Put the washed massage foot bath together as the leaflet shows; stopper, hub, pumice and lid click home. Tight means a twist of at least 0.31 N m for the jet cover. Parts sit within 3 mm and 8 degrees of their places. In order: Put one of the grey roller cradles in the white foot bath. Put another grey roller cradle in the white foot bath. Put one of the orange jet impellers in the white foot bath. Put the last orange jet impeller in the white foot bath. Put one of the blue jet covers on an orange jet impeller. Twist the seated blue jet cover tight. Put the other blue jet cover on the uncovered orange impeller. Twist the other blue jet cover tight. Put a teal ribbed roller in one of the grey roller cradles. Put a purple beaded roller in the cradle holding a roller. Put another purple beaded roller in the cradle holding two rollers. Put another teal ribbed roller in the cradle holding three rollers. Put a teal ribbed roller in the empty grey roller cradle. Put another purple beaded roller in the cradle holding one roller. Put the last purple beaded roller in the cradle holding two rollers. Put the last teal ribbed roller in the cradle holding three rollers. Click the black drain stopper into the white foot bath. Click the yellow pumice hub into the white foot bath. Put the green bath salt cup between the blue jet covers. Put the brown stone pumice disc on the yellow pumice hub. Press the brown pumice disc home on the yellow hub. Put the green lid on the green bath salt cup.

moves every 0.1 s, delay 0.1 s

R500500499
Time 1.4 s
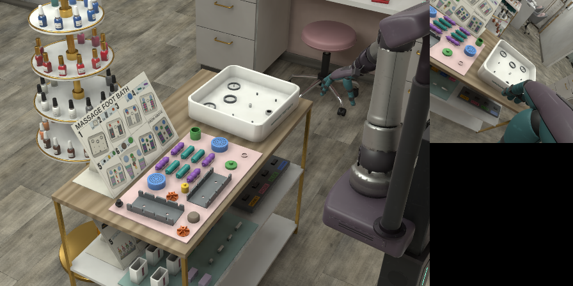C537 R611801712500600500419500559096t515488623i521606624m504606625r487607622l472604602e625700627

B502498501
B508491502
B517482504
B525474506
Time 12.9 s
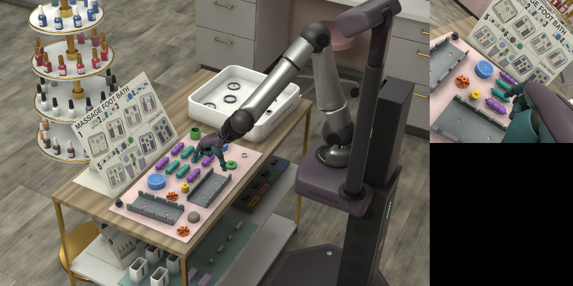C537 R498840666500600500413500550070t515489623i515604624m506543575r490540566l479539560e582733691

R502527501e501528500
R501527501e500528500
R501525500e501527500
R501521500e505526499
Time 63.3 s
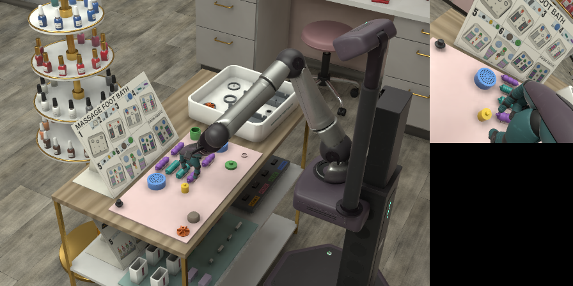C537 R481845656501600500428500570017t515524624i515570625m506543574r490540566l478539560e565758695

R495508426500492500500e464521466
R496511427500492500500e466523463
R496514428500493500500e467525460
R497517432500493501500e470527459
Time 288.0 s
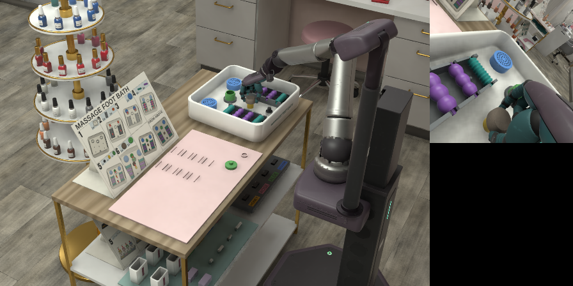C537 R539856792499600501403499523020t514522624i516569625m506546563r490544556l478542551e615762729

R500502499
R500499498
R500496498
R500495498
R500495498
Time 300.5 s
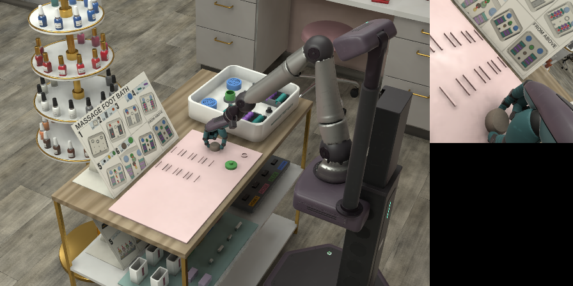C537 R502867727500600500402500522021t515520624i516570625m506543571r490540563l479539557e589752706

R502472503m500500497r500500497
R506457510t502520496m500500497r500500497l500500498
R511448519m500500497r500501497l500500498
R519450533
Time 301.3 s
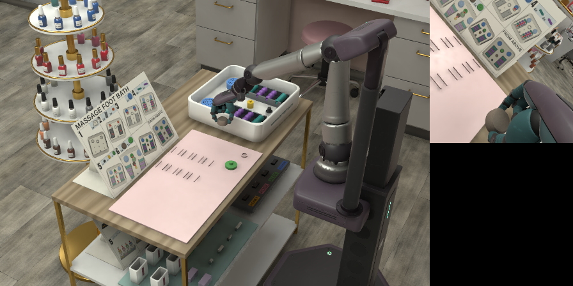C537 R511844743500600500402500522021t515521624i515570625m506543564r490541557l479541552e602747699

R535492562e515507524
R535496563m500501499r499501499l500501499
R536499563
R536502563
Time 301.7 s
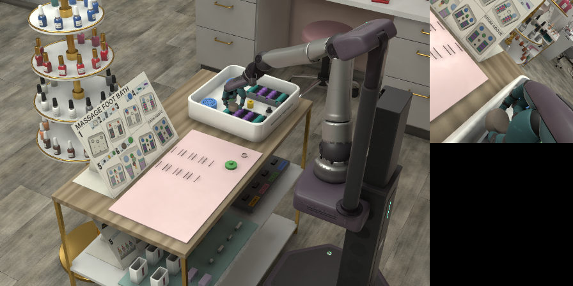C537 R522842762500600500402500522022t515521624i515570625m506545563r490542556l478542551e607749706

R536505563
R534509562
R532513558
R526518545
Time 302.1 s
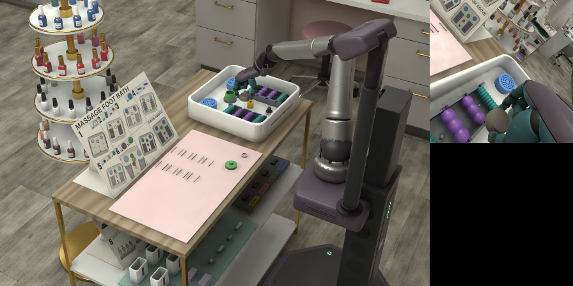C537 R532843780500600500402500522022t515521624i515570625m506545562r490542556l478542550e611754716

R518521530
R510516516
R505509507
hold
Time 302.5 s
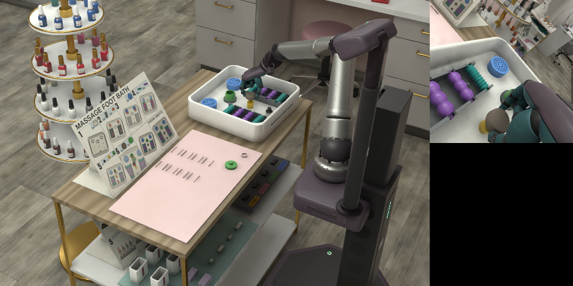C537 R539850792500600499402500522022t515521624i515570625m506545562r490542556l478542550e614759725

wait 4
R500499498
hold
hold
hold
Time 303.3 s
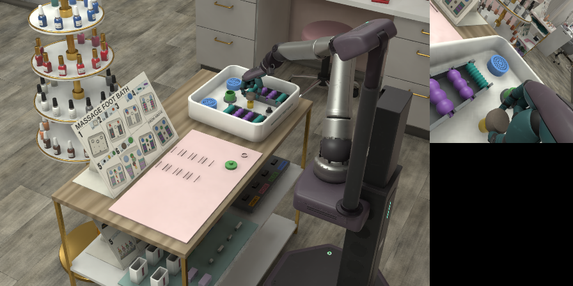C537 R540850792500600500402500522022t515521624i515570625m506545562r490542556l478542550e614759726

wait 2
R501501498
R501502498
R501504499t501520495r500501500
R501505499
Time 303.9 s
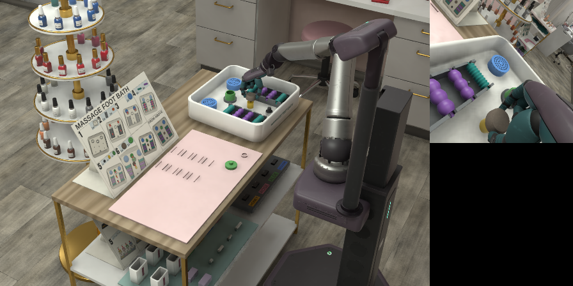C537 R539851792500600500402500522022t515521624i515570625m506545562r490542556l478542550e614759726

R501506499
R501506499
R500505499
R500505499
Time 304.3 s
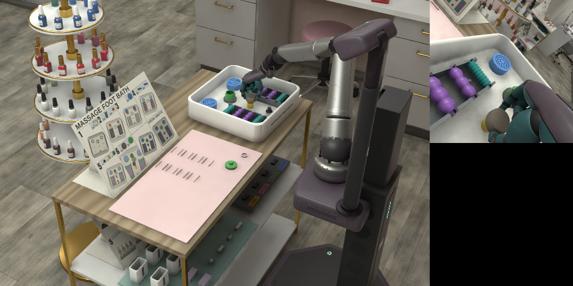C537 R540853792500600500402500522022t514521624i515570625m506545562r490543556l478542550e614760727

R500505499
R501505499
hold
hold
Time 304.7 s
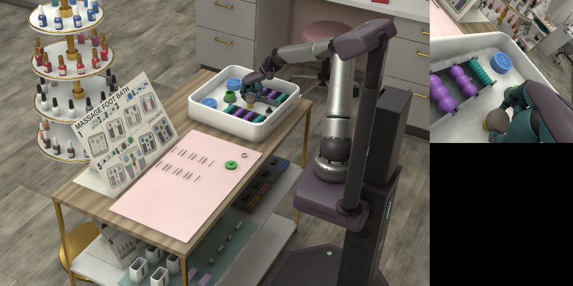C537 R539854792500600500402500522022t514521624i515570625m506545562r490543556l478542550e614761728

hold
Rt501510498i501490498
R501499499t500499500i500499500
R501498499t500498500i500502500
R501496499t500496500i500504500
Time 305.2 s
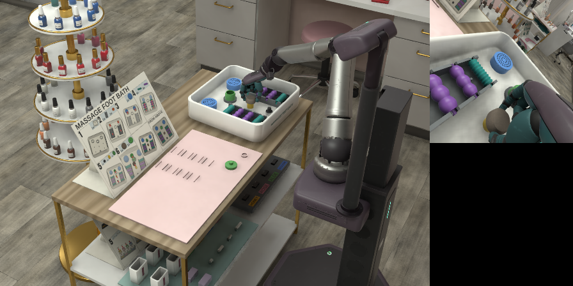C537 R539855792500600500402500522024t513520624i514572625m506545562r490543556l478542550e614761728

R501489500t501494500i501507500m500499503r500499502l500499501
R500482500t501495500i501507500m500499506r501497504l501498505
R500479500t501498500i500504500r500499505l500499504
R501480499i500501500m500500506r500499503l501498504
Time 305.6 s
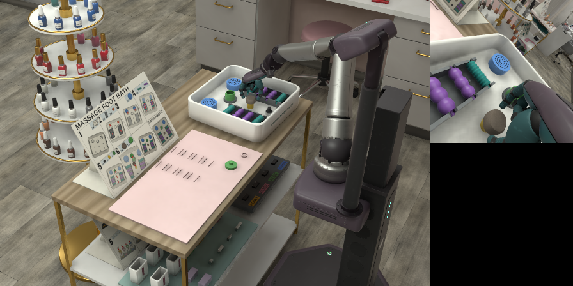C537 R540851792500600500402500522032t514514624i515579625m506544567r490541559l478540554e614760727

R501486499m500500506r500500502l501499504
Rr500500502l501499504
Rr500500502
Rm500500501r500500502
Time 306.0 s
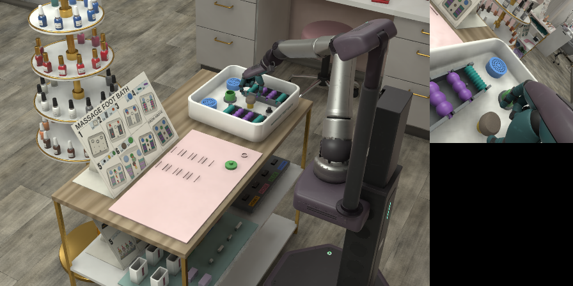C537 R540847792500600500402500522032t514514624i515580625m506544573r490541562l479539558e614758724

Rr500500502l500500501
Rr500500502
Rt501505500i500495500r500499502
hold
Rt500505500i500495500
Rt500503500i500495500
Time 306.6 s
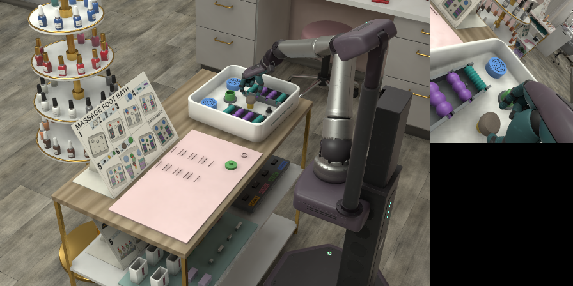C537 R540847792500600500402500522027t515518624i515576625m506544574r490540566l479539560e614758724

Rt500503500i500495500
Rt500503500i500495500
Rt500503500i500495500
Rt500503500i500495500
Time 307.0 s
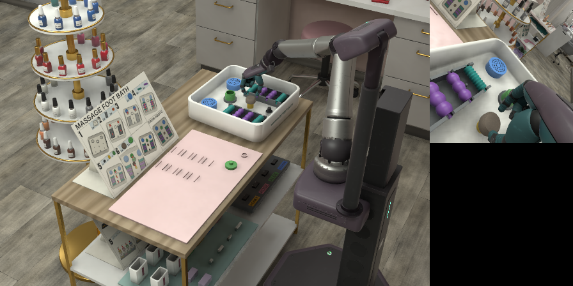C537 R540847792500600500402500522020t515522624i515570625m506544574r490540566l479539560e614758724

Rt500503500i500495500
Rt500498500i500495500
Ri500495500
Ri501495500
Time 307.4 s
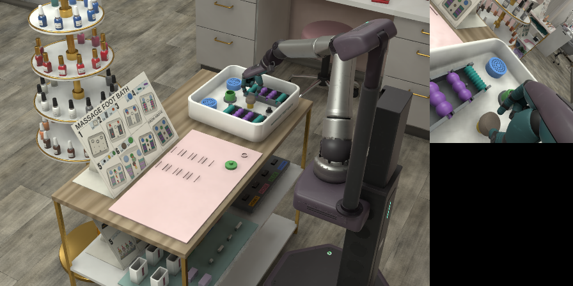C537 R540847792500600500402500522015t515524624i515564626m506544574r490540566l479539560e614758724

Ri501494500
Ri500494500
Ri500494500
Ri501494500
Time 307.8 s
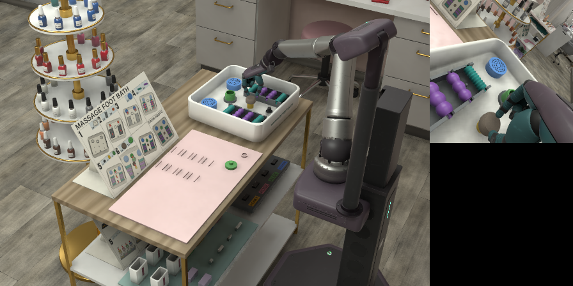C537 R540847792500600500402500522014t515521624i516557626m506544574r490540566l479539560e614758724

Rt500503500i501496499
Rt501513498i502488495m500500499r500501498l500500499
Rt500506500i500498499m500500501r500501500l501500500
Rt500504501m500500501r500500501
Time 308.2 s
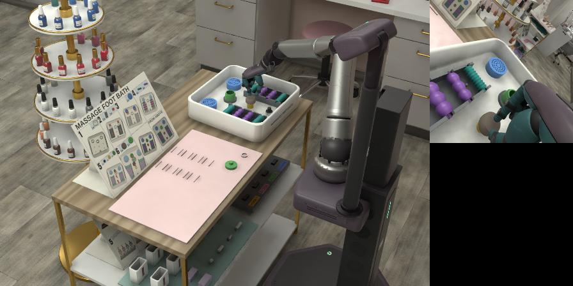C537 R540847792500600500402500522004t515526624i518546624m506544574r490540565l479539559e614758724

Rt500502501l500500501
Rt500505500
Rt499506500
R501501500t499506500
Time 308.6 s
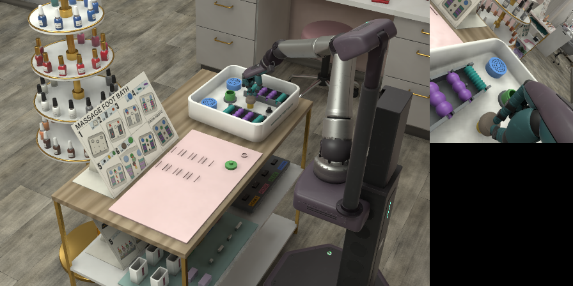C537 R540847792500600500402500522000t515531624i517546624m506544575r490540566l479539560e614758724

R501503500t500506500
R501505500t500506500
R500505499t500507500
R500505499i500502500
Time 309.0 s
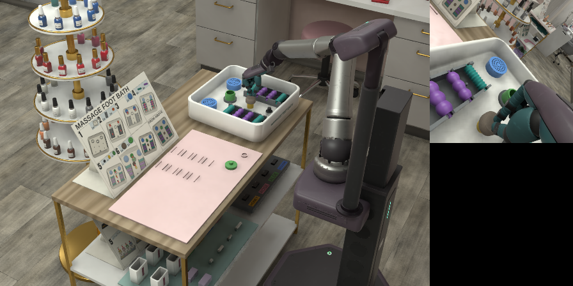C537 R540848792500600500402500522000t515536625i517548624m506544575r490540566l479539560e614759725

R500505499t501503499m500500499l500500499
R501504499i500502501
R501504499
R501506499t501506498i500498499
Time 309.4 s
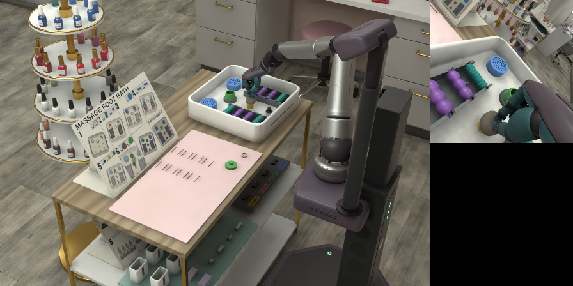C537 R540849792500600500402500522000t515537625i517549625m506544574r490540566l478539559e614759726

R501507499t502522492i503482492m500500498r500500497l501501498
R501508499t501514495i501490496m500500497
R501509499i501492497m500500497r500500497l501500497
R501510499t501513496m500500497r500500497l500500498
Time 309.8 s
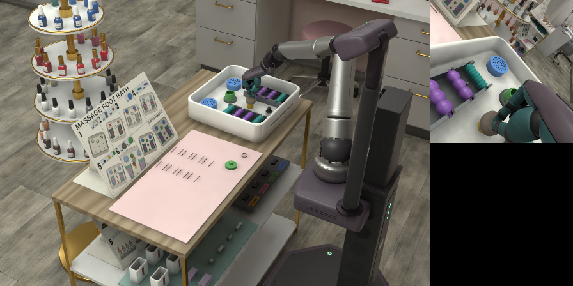C537 R539849792500600500402500522000t514538625i517547624m506544572r490540564l479540558e614759726

R501511499t502518494i502488495m500500497
R501512499t502516495i502490496r500501498l500501499
R501513499t501514495i501492496
R501514498t501512496i500493497
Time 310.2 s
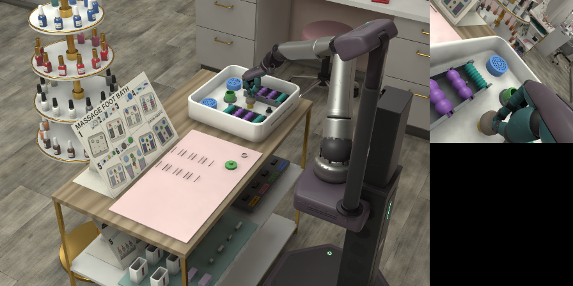C537 R540850793500600500403500522000t515538625i518548625m506544568r490540561l479540555e614759726

R501515499t501513496i501492497
Rt502517494i502489495
R499501501500500500500l500500499
R500501501t502516495i502491496
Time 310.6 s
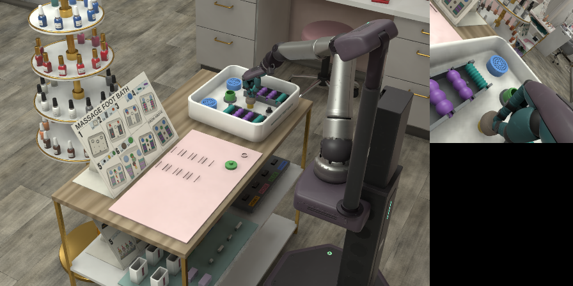C537 R539850792500600500403500522000t514538625i517547624m506544568r490541561l479540555e613759726

Rt504531486i505476487m500500498r499501498l500500498
Rt504531486m500500497r499501497l500501498
Ri504475486m500500497l500501498
Rt504524490i504481490m500501497r500501498
